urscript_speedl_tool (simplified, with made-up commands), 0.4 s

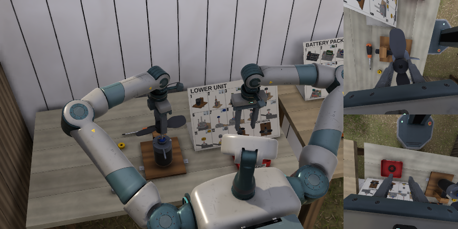R 258 1181 1126, -1 100 0, -98 0 -18, 54. L -81 1194 1145, 0 100 0, 42 0 -91, 46. Camera 2287, -2 70 71, 100 3 0

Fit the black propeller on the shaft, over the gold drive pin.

right: speedl(in_tool([0.000, 0.000, 0.000, 0.00, 0.00, 0.00]), a=5)
right: rq_move(148)
left: speedl(in_tool([-0.004, 0.000, 0.002, 0.00, 0.00, 0.00]), a=5)
left: rq_move(184)
